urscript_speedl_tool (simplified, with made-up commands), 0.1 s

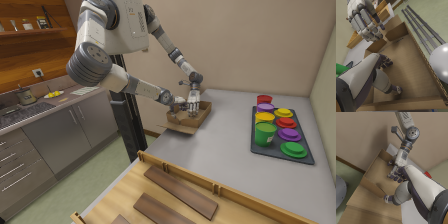R 5 425 765, 11 98 17, 59 -20 78, 57, tips 15 11 124, 21 83 126, 4 83 125, -12 83 122, -28 87 110. L 97 496 884, 0 100 -1, 35 0 94, 78, tips 17 0 125, 21 -92 125, 5 -93 124, -13 -94 121, -27 -94 107. Base. Camera 512, -6 48 88, 99 13 0

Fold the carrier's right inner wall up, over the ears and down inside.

right: speedl(in_tool([-0.014, -0.012, -0.002, 0.08, -0.09, 0.65]), a=5)
right: rq_move(0)
right: set_thumb([-0.001, -0.036, -0.007])
right: set_index([0.000, 0.023, 0.001])
right: set_middle([0.000, 0.043, 0.002])
right: set_ring([0.000, 0.055, 0.002])
right: set_little([-0.001, 0.021, -0.007])
left: speedl(in_tool([0.000, 0.000, 0.000, 0.00, 0.00, 0.00]), a=5)
left: rq_move(52)
left: set_thumb([0.000, 0.000, 0.000])
left: set_index([0.000, 0.000, 0.000])
left: set_middle([0.000, 0.000, 0.000])
left: set_ring([0.000, 0.000, 0.000])
left: set_little([0.000, 0.000, 0.000])
set_base([0.000, 0.000, 0.00])
